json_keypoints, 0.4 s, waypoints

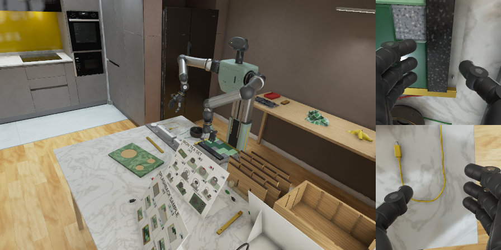R 483 -319 154, 41 -8 -91, -1 -100 9, 61, tips 0 -41 145, 23 39 147, 0 38 147, -23 38 146. L 518 206 99, -6 7 -100, 100 -4 -6, 50, tips 0 35 145, 23 -34 147, 0 -33 147, -23 -34 147. Base. Camera 1652 1329 1080, -56 -68 -47, -79 60 7
{"right": {"points": [433.3, -308.6, 262.8, 483.4, -278.2, 150.5, 482.6, -359.3, 157.7], "thumb": [0.0, -40.6, 144.9], "index": [23.0, 38.7, 146.7], "middle": [0.0, 38.4, 146.8], "ring": [-23.0, 38.4, 146.5]}, "left": {"points": [525.0, 197.9, 218.6, 552.9, 204.7, 96.9, 482.6, 207.6, 101.4], "thumb": [0.0, 34.8, 144.6], "index": [23.0, -33.7, 146.7], "middle": [0.0, -33.4, 146.6], "ring": [-23.0, -34.2, 146.9]}, "base": [0.0, 0.0, 0.000]}

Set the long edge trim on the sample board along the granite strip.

{"right": {"points": [432.8, -307.7, 263.4, 482.9, -277.4, 151.0, 482.2, -358.6, 158.3], "thumb": [0.0, -40.4, 144.9], "index": [23.0, 38.5, 146.0], "middle": [0.0, 38.2, 146.9], "ring": [-23.0, 38.1, 146.5]}, "left": {"points": [466.3, 210.2, 261.9, 548.6, 205.5, 167.7, 483.9, 208.4, 138.0], "thumb": [0.0, 35.1, 144.6], "index": [23.0, -33.5, 146.7], "middle": [0.0, -34.6, 146.6], "ring": [-23.0, -34.1, 146.9]}}
